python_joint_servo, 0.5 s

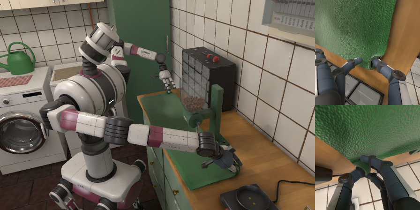R joints 108 4 57 40 -37 -38 -109, 826 12 913, 41 52 -75, -62 76 19, 0, tips 0 -4 145, 23 -6 143, 0 13 149, -23 -6 143. L joints 82 136 91 118 -53 -60 -77, 252 551 915, 37 -33 -87, -61 63 -49, 23, tips 0 21 145, 23 -101 131, 0 -20 147, -23 -102 129. Torso joints 154. Camera 920 -774 1640, -43 76 -49, 88 47 -6
right.servo_j([1.888, 0.072, 0.998, 0.694, -0.640, -0.658, -1.906])
right.gripper.move(0.000)
right.move_thumb(0.000, -0.004, 0.145)
right.move_index(0.023, -0.006, 0.143)
right.move_middle(0.000, 0.013, 0.149)
right.move_ring(-0.023, -0.006, 0.143)
left.servo_j([1.433, 2.381, 1.589, 2.065, -0.931, -1.047, -1.340])
left.gripper.move(0.023)
left.move_thumb(0.000, 0.021, 0.145)
left.move_index(0.023, -0.101, 0.131)
left.move_middle(0.000, -0.020, 0.147)
left.move_ring(-0.023, -0.102, 0.129)
torso.move(0.154)

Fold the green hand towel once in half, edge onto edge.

right.servo_j([1.885, 0.072, 0.999, 0.693, -0.640, -0.656, -1.909])
right.move_thumb(0.000, 0.010, 0.138)
right.move_middle(0.000, -0.002, 0.143)
right.move_ring(-0.023, -0.005, 0.144)
left.servo_j([1.434, 2.404, 1.581, 2.090, -0.930, -1.045, -1.341])
left.move_index(0.023, -0.103, 0.129)
